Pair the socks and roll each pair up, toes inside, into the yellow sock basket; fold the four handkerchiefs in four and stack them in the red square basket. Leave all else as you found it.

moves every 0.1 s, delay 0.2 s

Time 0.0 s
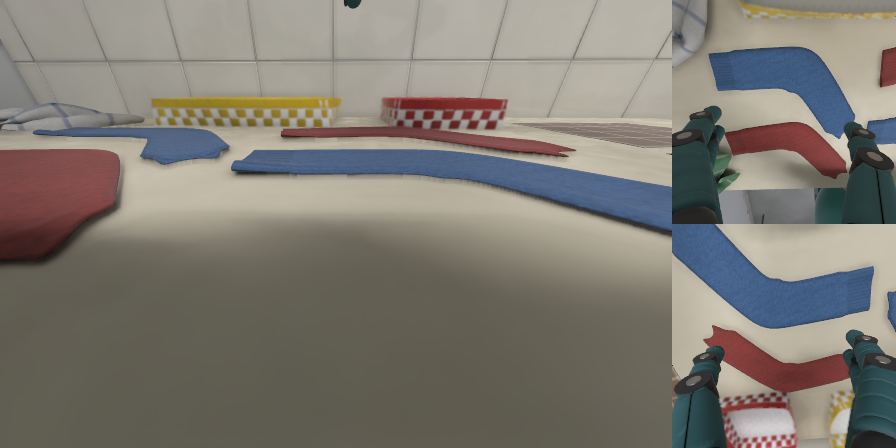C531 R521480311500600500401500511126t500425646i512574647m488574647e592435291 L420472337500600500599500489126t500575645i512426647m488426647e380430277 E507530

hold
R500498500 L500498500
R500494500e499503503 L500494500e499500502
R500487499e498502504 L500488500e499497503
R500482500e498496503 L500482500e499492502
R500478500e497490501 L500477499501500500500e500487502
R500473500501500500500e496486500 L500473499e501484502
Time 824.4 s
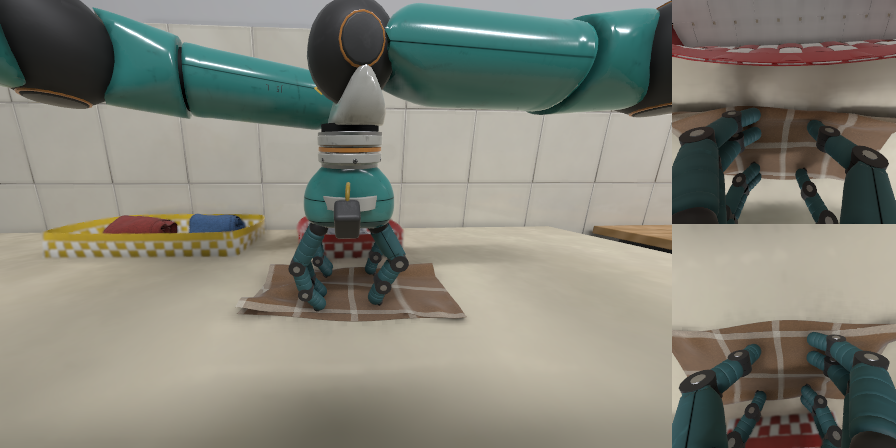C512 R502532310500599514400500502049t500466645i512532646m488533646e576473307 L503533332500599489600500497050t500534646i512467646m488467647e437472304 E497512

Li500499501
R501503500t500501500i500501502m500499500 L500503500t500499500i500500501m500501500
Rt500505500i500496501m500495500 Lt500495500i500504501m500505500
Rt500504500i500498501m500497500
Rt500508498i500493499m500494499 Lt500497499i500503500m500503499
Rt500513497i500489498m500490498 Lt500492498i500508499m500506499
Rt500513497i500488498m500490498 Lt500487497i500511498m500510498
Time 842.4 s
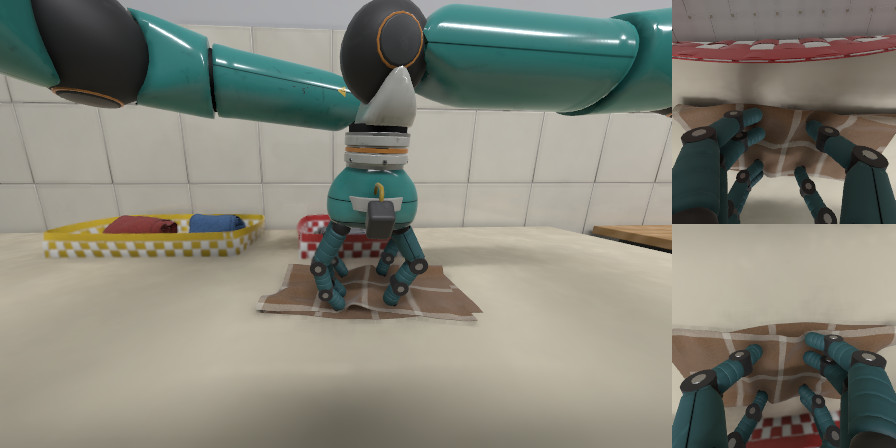C512 R507532310497599514400497502047t500467645i512532646m488530647e583474306 L507533332496599486600503499048t500534645i512467646m488471647e445472304 E497512

R500503500t500486500i500514500m500507500 L499504501t500513500i500488500m500493500
R500503500t500489500i500513500 L499503501500500500500
Ri500512501m500505500 Lt500511500i500491500m500495500
R500503500t500493500i500510501 Li500493500
R500504500t500504500i500498501m500495499 L500503500t500496500i500504500m500504499
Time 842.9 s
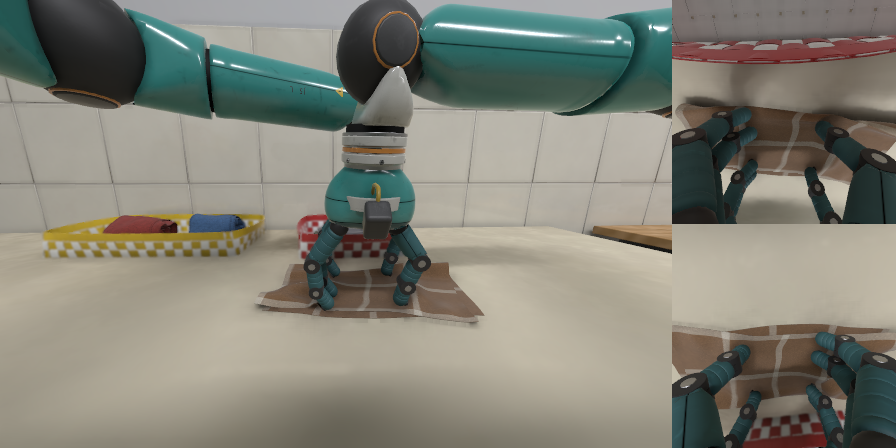C512 R506532310498599515400497502069t500454645i512542646m488538647e582474306 L507534332497599486600503498069t500544645i512456646m488462647e444472304 E497512

R500503500t500513500i500490500m500489499 Lt500485500i500512500m500512499
Rt500522497i500483498m500483497 L499503501t500475497i500520498m500519497
Rt500523496i500480498m500483497 L499503501t500475496i500521498m500518497
Rt500514497m500488498 Lt500484497m500512498
Rt500495502i500502502m500506502 Lt500494500i500508500m500507500
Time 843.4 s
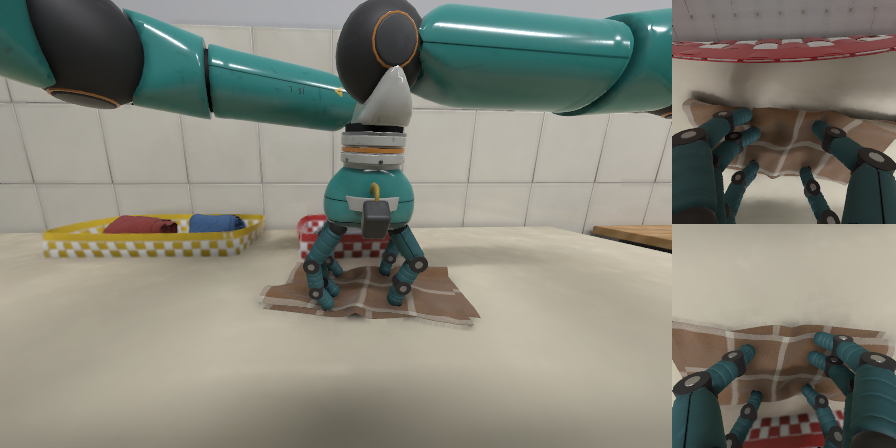C512 R506532310497599514400497502053t500464645i512536646m488531646e582474306 L507534332497599486600503498052t500535644i512462646m488470646e444472304 E497512

Rt500482504i500517503m500518503 Lt500500502i500504501
Rt500482503i500522503m500519503 Lt500502502m500502501
Rt500486501i500522502m500512501 Lm500501501
Rt500491500i500517500 Lt500500501i500502501m500501501
Ri500512500 Lt500500501i500501501
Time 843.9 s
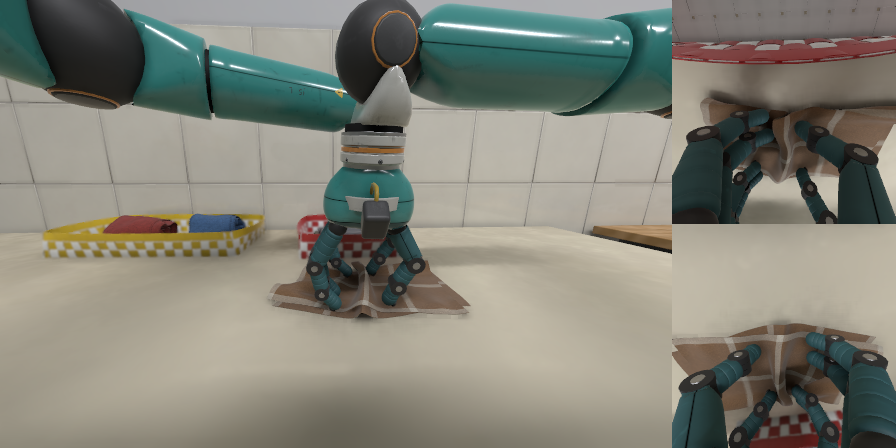C512 R506532310497599515400497502054t500464646i512534646m488535647e582474306 L506534332496599486600504498024t500520643i512476645m488482644e444472304 E497512

Rt500499500 Lt500501501i500500501
Ri500507500 Lm500500501
Ri500506500 Lt500502501
Ri500505500 Lt500503501i500499501m500499501
Ri500504501
Ri500503501
hold
Rt500499500i500502501 Lt500503501i500498501m500499500
Ri500502501 Lt500509502i500493502m500491501
Ri500501501 Lt500517502i500485502m500481501
Lt500520501i500482501m500478500
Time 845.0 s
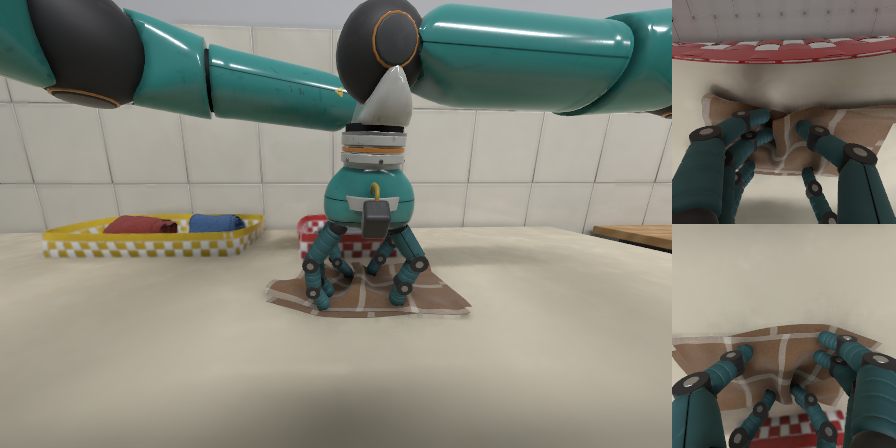C512 R506532310497599514400497502067t500458645i512544647m488540647e582474306 L507534332496599486600503498025t500521644i512477645m488482646e444472304 E497512

Ri500500501 Lt500519500i500482500
Lt500515499i500486499
Ri500499500 Lt500512500i500490500
Lt500509500i500493500m500498500
Ri500499500 Li500496500
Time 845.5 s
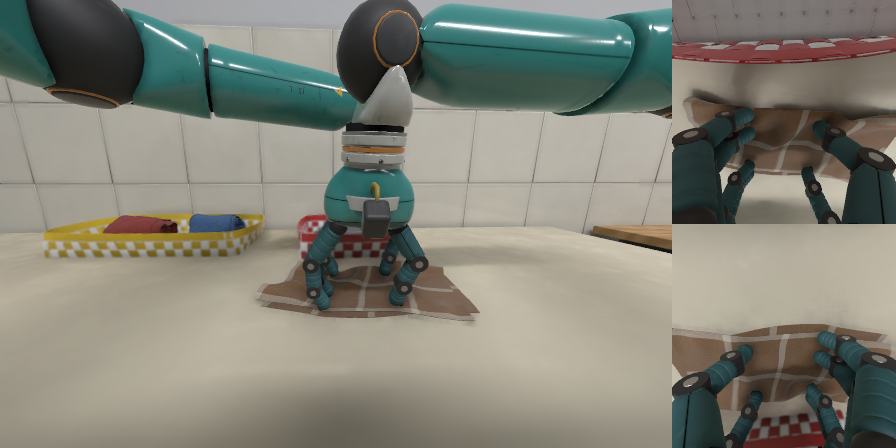C512 R506532310497599514400497502067t500458645i512543647m488540647e582474306 L507534332497599486600503498066t500542645i512458646m488460647e444472304 E497512

Ri500498500 Li500496500m500501500
Lt500494500i500504500m500505499
L500502501t500487500i500510500m500509499
Lt500482499i500514500m500512499
Ri500498500 Lt500487499
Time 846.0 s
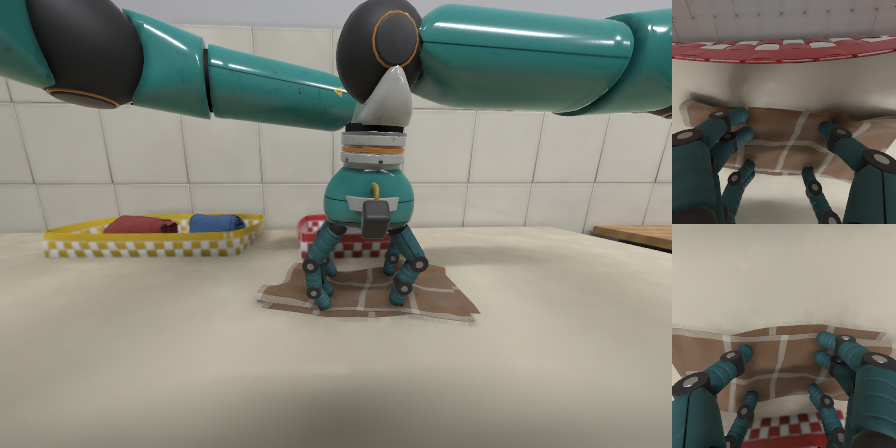C512 R506532310497599515400497502067t500458645i512542646m488540647e582474306 L507534332497599486600503498072t500546645i512455646m488460647e444472304 E497512

Rt500500501 Li500508500m500507500
Rt500500501i500497501 Lt500496500i500507500m500506500
Rt500501500 Lt500496500i500507500m500505500
L500502500t500496500i500506500m500505500
Lm500503500
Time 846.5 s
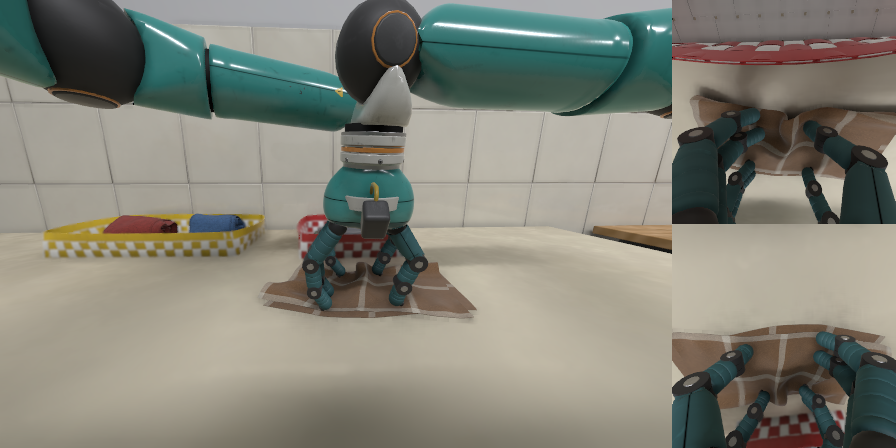C512 R506532310497599515400497502066t500458646i512542646m488540647e582474306 L507534332496599486600504498042t500529644i512467646m488472646e444472304 E497512

Lt500499501
Lt500500501
L500502500499500499500t500501501
hold
Rt500499500i500497501
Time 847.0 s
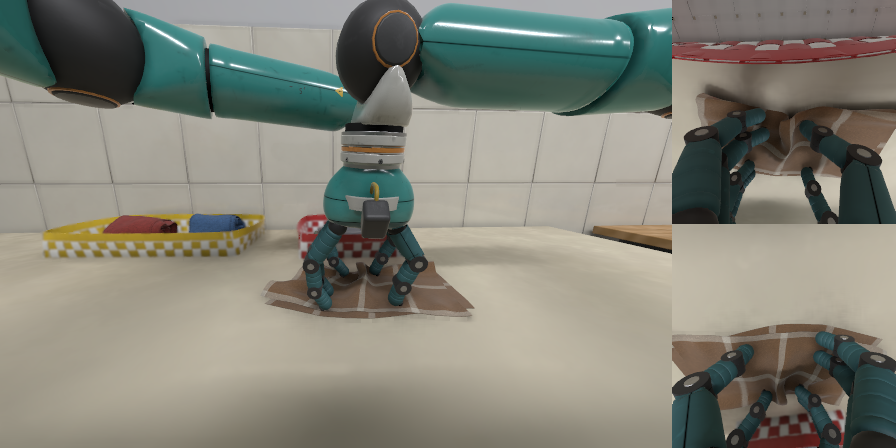C512 R506532310497599514400497502066t500458646i512541647m488540647e582474306 L507534332496599486600503498034t500525644i512473646m488477646e444472304 E497512

Lm500500501
Li500500501
Ri500497500
hold
L500499500
L500496500i500501501m500499500
Rt500501500 L501493501i500501500m500498500
L501490501t500501501m500497500
L503492500t500502501i500499500m500497500
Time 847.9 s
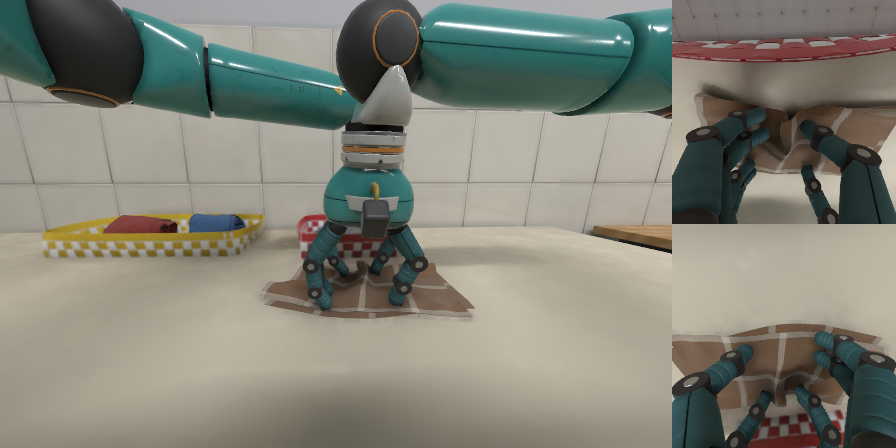C512 R506532310497599514400497502066t500458645i512540647m488540647e582474306 L507533332497599485600503498035t500526645i512473647m488477647e444472304 E497512

Ri500498500 L505496499t500502500
L507500499
L507501500m500499500
L505501500
L502501500
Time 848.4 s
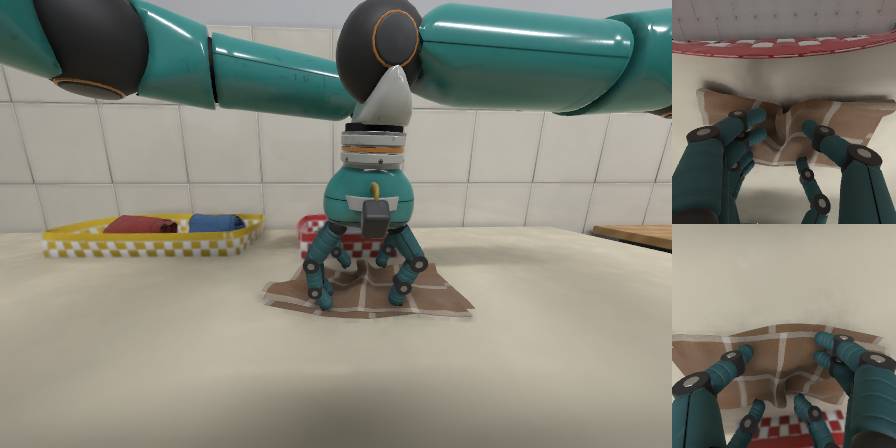C512 R506532310497599514400497502065t500458645i512540646m488540647e582474306 L508530332497599485600503499038t500528645i512473647m488473647e445470304 E497512

hold
Rt500499500
hold
L500501500t500499500i500501500m500502500
L500503500t500494499i500505499m500505499
L500505500500500501500t500498500i500502500m500502500
Ri500499501 L500505500t500494499i500505499m500505499
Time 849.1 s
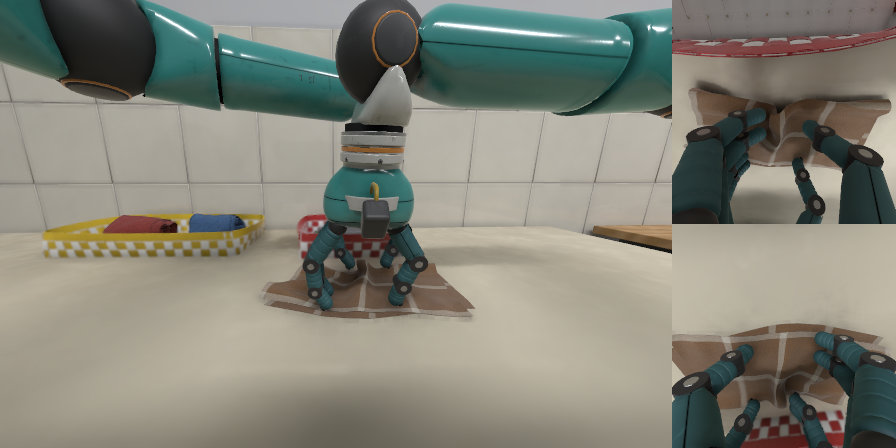C512 R506532310497599514400497502065t500458645i512540646m488540647e582474306 L510530331497599485600503498039t500528645i512473647m488473647e447470304 E497512

L500504500t500501500i500500501m500499500
L500504500m500499500
L500505500t500502501
L500505501
L501504501i500500499
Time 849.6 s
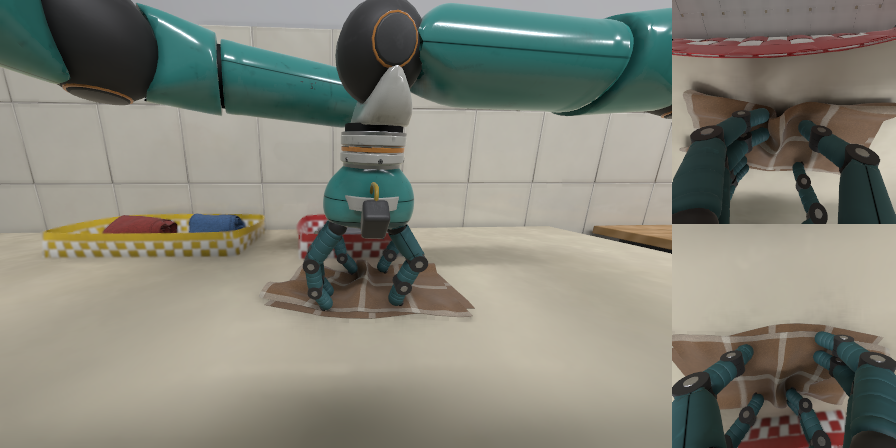C512 R506532310497599514400497502066t500458645i512541647m488540647e582474306 L510532331496599485600504498032t500525645i512476647m488476646e447471304 E497512

R500500500500500500500 L500500500
hold
hold
hold
Ri500501500
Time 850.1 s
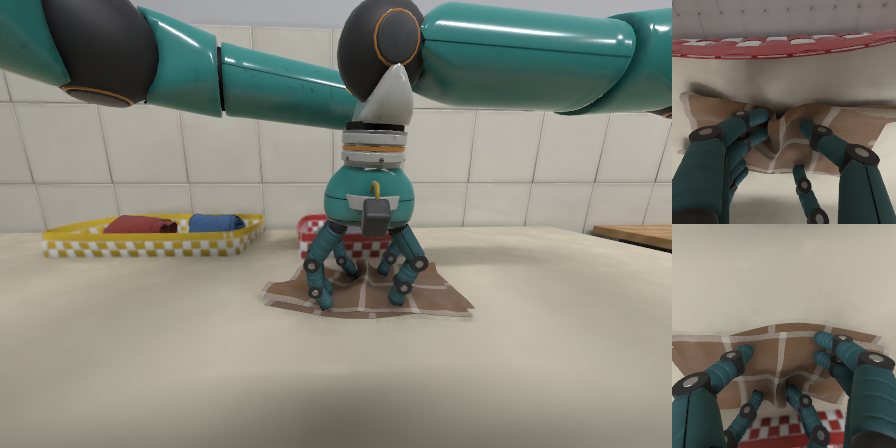C512 R506532310496599514400496502065t500458645i512540647m488540647e583474306 L510533331496599485600504498033t500526646i512476646m488475646e447472304 E497512

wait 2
R500502500500500499500 L500502500
L500503500
R500502501500500499500 L500504500
R500503501t500503500i500498500m500498500
R501503500t500505500i500496500m500496500 L500504500
R503503500t500510499i500492499m500492499
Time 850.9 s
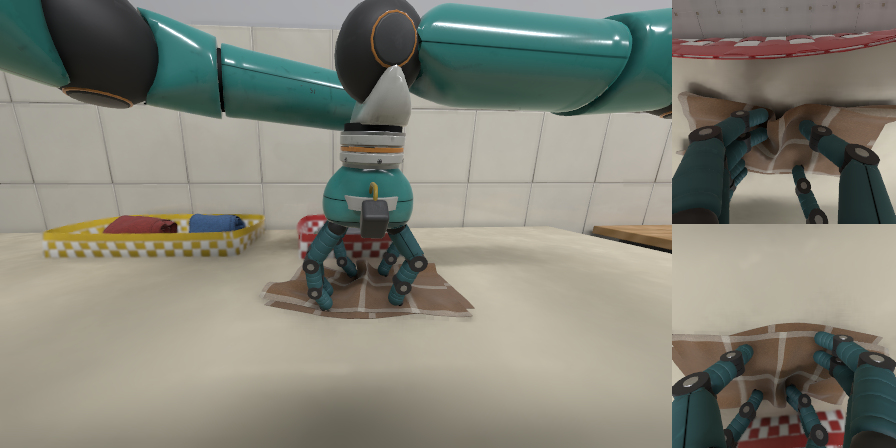C512 R506532310497599514400497502066t500458645i512540647m488540647e582474306 L510533331497599485600503498033t500525645i512475646m488475646e447472304 E497512

R504503501t500514498i500488499m500489498
R504503501t500514498i500487499m500489498 Lt500502501i500500501
R504503500t500512498i500488499m500490499
R505503500t500509498i500490499m500491499
R505503500t500504500i500493500m500494500
